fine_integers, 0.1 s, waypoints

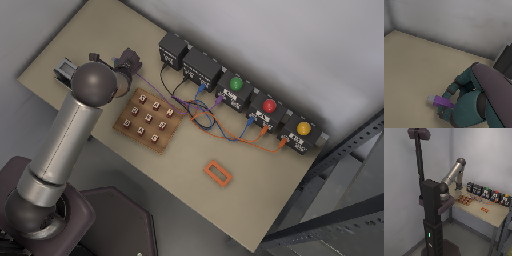R 582 198 43, 0 47 -88, 100 1 0, 4, tips 15 33 125, 16 59 125, 7 44 67, -10 41 60, -21 41 54. Camera 183 -386 1461, 24 16 -96, 58 -81 0
58198,19781,4287,-19371,-19596,-4843,376,1485,3271,12467,1617,5931,12534,669,4364,6696,-1023,4102,5974,-2131,4086,5411

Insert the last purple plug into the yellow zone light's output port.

58226,19749,5908,-19349,-19533,-4705,0,1580,3823,12340,1675,5480,12404,663,4359,6676,-1047,4124,5960,-2034,4018,5515
